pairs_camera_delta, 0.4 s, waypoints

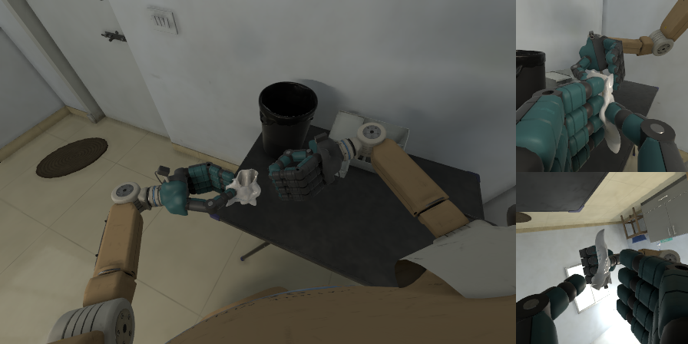R 62 11 648, -92 37 10, 16 60 -78, 48, tips 0 -38 180, 43 35 184, 14 35 184, -14 35 184, -43 35 184. L -90 47 649, 99 -10 9, 14 76 -63, 0, tips 0 17 180, 43 -7 184, 14 -7 184, -14 -7 184, -43 -7 184. Camera 1488, 0 -59 -81

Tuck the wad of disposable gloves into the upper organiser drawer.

R: position x=-4 y=-17 z=-19 rotation rx=+9.5 ry=+5.8 rz=-7.6 grip=+4 thumb thumb_x=+0 thumb_y=-2 thumb_z=+0 index index_x=+0 index_y=+1 index_z=+0 middle middle_x=+0 middle_y=+1 middle_z=+0 ring ring_x=+0 ring_y=+1 ring_z=+0 little little_x=+0 little_y=+1 little_z=+0 | L: position x=+0 y=+0 z=+0 thumb thumb_x=+0 thumb_y=-28 thumb_z=-14 index index_x=+0 index_y=+14 index_z=-7 middle middle_x=+0 middle_y=+14 middle_z=-7 ring ring_x=+0 ring_y=+14 ring_z=-7 little little_x=+0 little_y=+14 little_z=-7
